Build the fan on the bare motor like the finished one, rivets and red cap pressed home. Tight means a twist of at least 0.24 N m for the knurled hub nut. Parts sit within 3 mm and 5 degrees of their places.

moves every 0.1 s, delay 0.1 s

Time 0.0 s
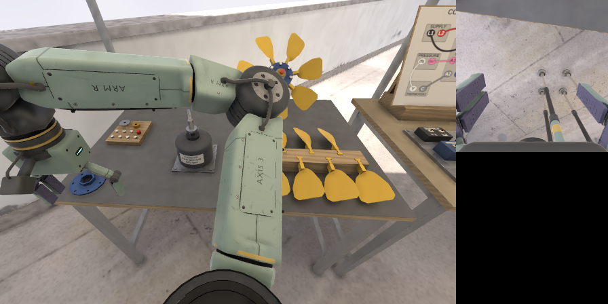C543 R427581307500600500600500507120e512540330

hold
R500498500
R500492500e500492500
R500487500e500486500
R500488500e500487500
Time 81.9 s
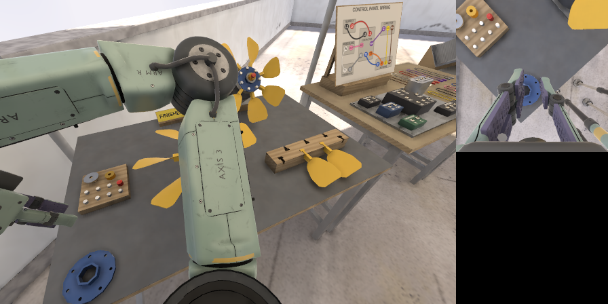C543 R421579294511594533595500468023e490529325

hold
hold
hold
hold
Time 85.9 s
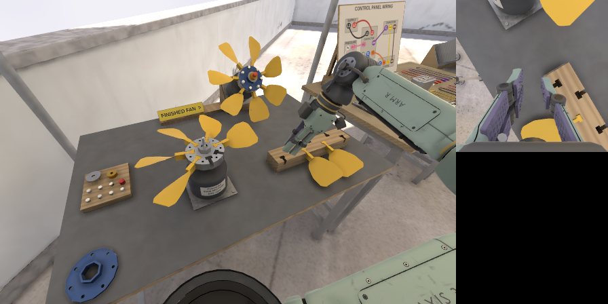C543 R551594363463593506519501598026e580547270

R540513522501537499500
R541516522500536500500
R541519522500535500500
R538525521501533499500
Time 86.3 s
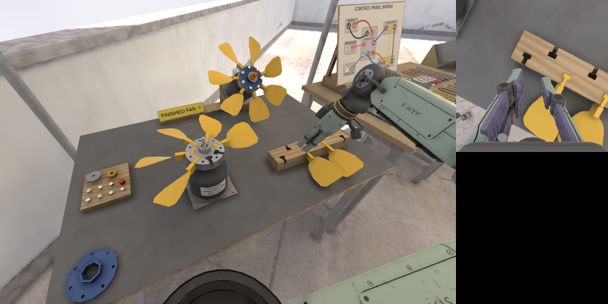C543 R568600372471593524567501574026e580546267

R532529518501530499500
R522530512500522499500
R511526506500513499500
R502516502500506499500
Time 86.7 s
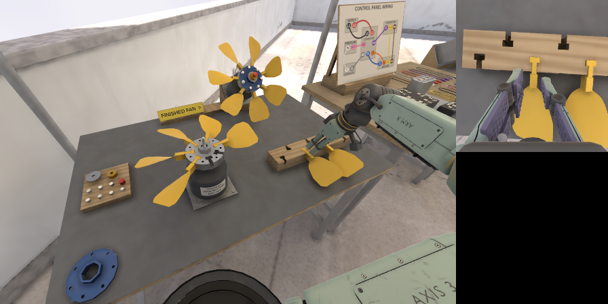C543 R580612378483593533590501544026e580547268

hold
R499500500
hold
R500501500
R500508500
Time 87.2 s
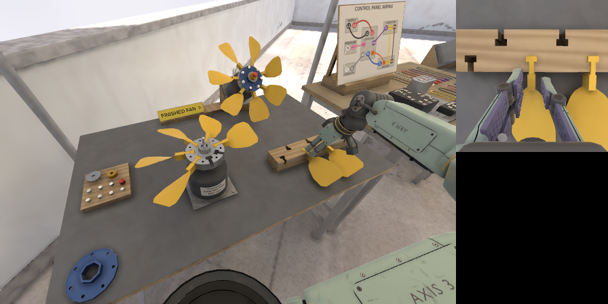C543 R580615378485593534591500541026e581547268

R499515500501500500500
R499517500
R499513500
R499507499
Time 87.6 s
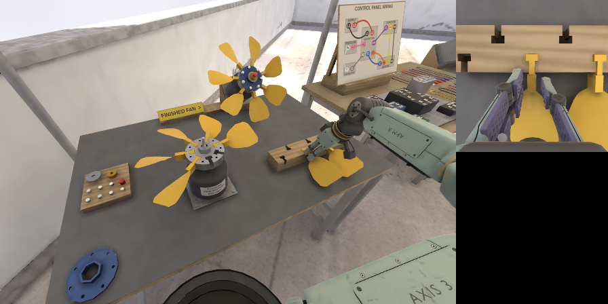C543 R580619379485592535591500541026e581549268

R500503500
hold
R500500500500499500481
hold
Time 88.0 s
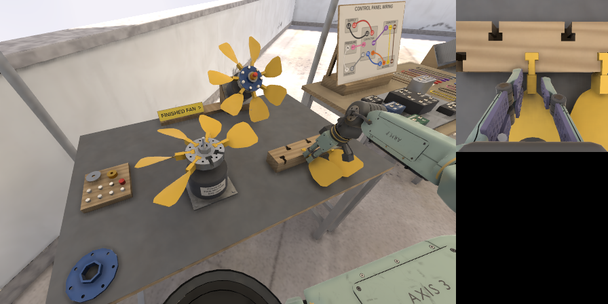C543 R580621379485593535591500541026e582550268

R500500500500500500500
hold
hold
hold
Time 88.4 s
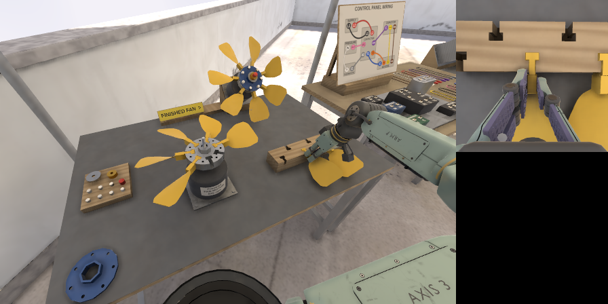C543 R580621378484593535591500542014e582550268

hold
hold
hold
hold
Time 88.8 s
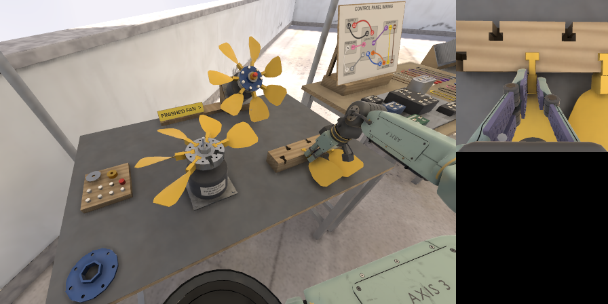C543 R580621378484593535591500542013e582550268

R500490500
R499478500
R493465498499498500500
R485457495498495500500e495485497
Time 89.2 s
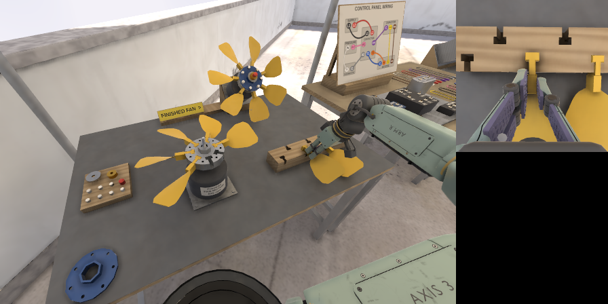C543 R580615378484593534591500542013e581548268

R472456490497491500500e498492497
R461459487495487500500e498494499
R454466485494485499500e498498503
R450471484494483499500e497497507
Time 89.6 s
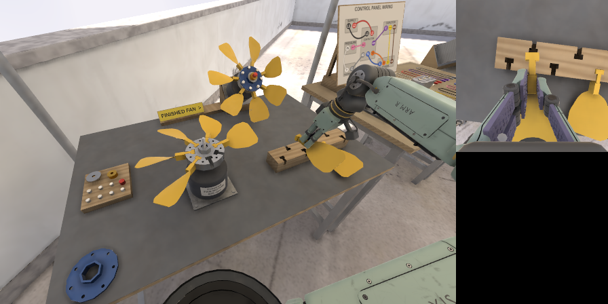C543 R567598374481594527584501554013e579544267

R449475483493483499500e498502511
R448477482493482499500e496499514
R448480482493481499500e493495516
R448481483493481498500e493499521
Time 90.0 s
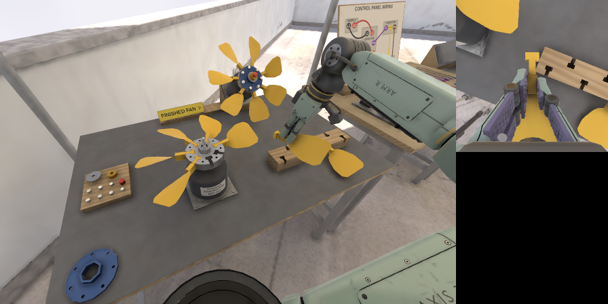C543 R545587367478597514568505573013e578542270

R446482483494482497500e492499524
R447485483494483497500
R446485482494483497500
R445487481495484497500
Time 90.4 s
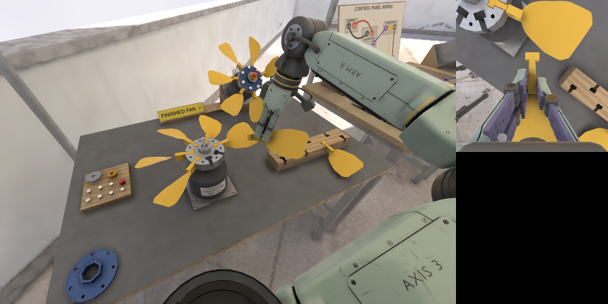C543 R523580359481598499547510588013e574540279

R447493482496486497500
R452500484497489498500
R467509490498493499500
R485515495499497500500
